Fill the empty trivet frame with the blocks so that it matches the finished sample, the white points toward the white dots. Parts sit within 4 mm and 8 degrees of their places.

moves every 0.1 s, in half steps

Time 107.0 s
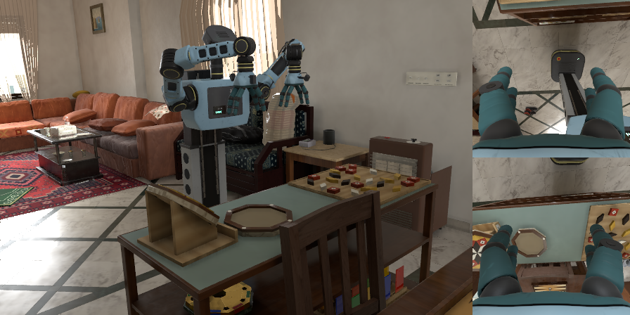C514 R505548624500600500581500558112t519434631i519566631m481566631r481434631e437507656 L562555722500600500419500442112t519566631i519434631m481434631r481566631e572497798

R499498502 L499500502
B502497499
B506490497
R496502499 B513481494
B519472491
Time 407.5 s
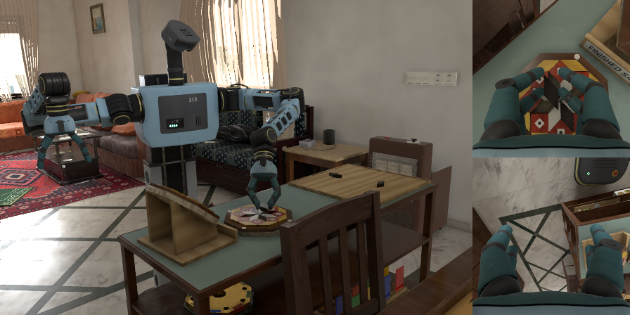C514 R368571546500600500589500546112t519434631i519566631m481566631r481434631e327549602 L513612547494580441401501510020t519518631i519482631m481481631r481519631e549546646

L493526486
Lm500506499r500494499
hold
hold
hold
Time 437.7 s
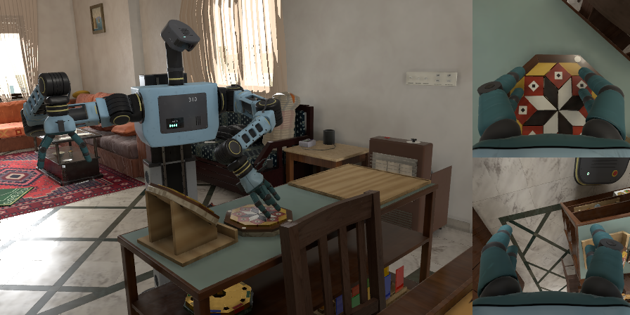C514 R368571546500600500589500546112t519434631i519566631m481566631r481434631e327549602 L521617559560580494490500400079t519548631i519453631m481446629r481555629e526553626

L497464504500502500500m500506502r500494502
L488442508500512500500
L476420514500522500500r500496501
L462404518500528500500
L452394521500532500500
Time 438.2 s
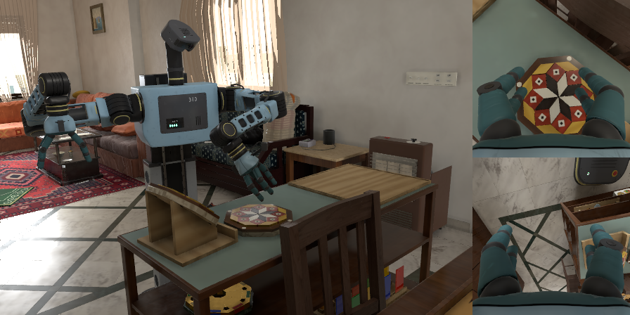C514 R368571546500600500589500546112t519434631i519566631m481566631r481434631e327549602 L516601560559580486477499403080t519548631i519452631m481451631r481549631e530546628

L449396522500532500500
L452404521500532500500
L462426518502526499500
L475450512502520499500
L486474509503512501500
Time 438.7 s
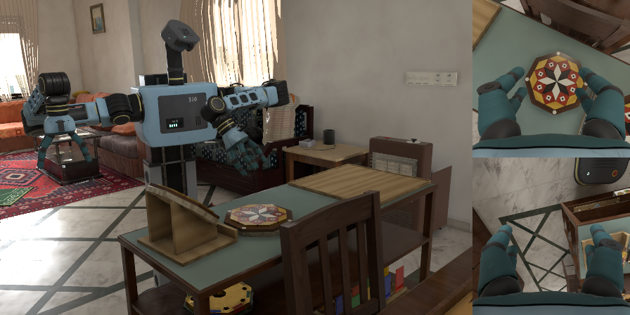C514 R368571546500600500589500546112t519434631i519566631m481566631r481434631e327549602 L508585563555579475459500409080t519548631i519452631m481451631r481549631e533536630

hold
L499496503500502500500
hold
hold
hold
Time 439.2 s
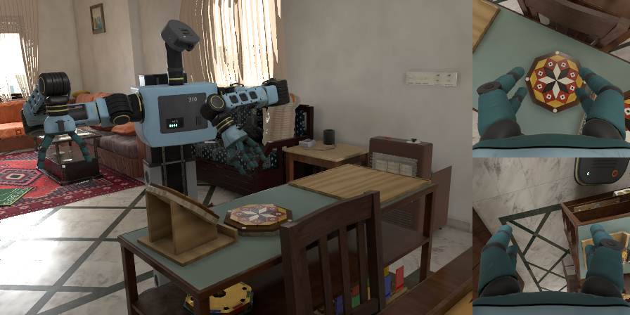C514 R368571546500600500589500546112t519434631i519566631m481566631r481434631e327549602 L507584564554580474456500410080t519548631i519452631m481451631r481549631e533535631

hold
hold
hold
hold
hold
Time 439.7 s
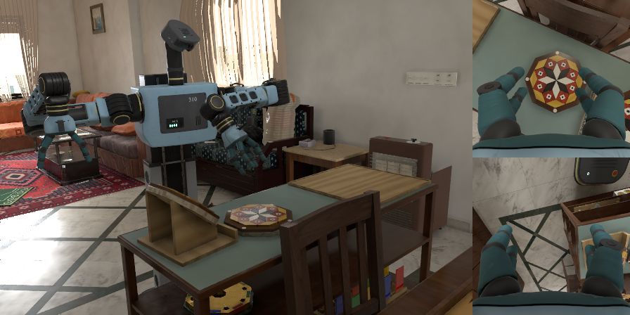C514 R368571546500600500589500546112t519434631i519566631m481566631r481434631e327549602 L507584564554580474456500410080t519548631i519452631m481451631r481549631e533535631

done
